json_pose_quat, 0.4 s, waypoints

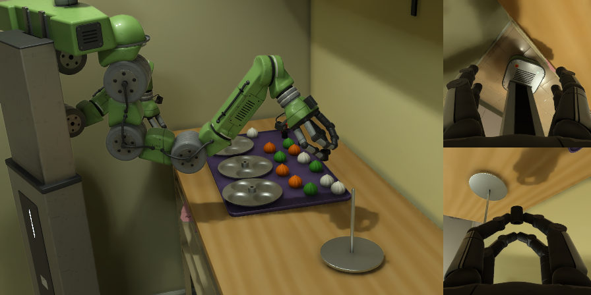R 415 -585 1068, 19 -65 -73, 96 28 0, 15, tips 18 -15 146, 18 16 147, -18 6 143, -18 -7 143. L 344 193 901, 0 0 -100, 31 -95 0, 126, tips 18 74 147, 18 -74 147, -18 -74 147, -18 74 147. Base. Camera -632 -1531 1663, 55 74 -38, 78 -62 -6
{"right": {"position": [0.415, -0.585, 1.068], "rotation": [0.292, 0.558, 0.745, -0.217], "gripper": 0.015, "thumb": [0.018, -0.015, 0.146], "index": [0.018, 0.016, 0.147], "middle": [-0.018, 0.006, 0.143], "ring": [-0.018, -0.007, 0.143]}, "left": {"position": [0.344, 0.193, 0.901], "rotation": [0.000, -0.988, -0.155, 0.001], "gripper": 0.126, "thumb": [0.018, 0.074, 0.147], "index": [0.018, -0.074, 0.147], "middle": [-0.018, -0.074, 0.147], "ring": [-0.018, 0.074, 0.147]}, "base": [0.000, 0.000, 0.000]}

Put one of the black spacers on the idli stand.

{"right": {"position": [0.345, -0.734, 1.082], "rotation": [0.273, 0.624, 0.691, -0.243], "gripper": 0.001, "thumb": [0.018, -0.005, 0.143], "index": [0.018, -0.001, 0.140], "middle": [-0.018, 0.000, 0.140], "ring": [-0.018, -0.001, 0.141]}, "left": {"position": [0.344, 0.192, 0.902]}}
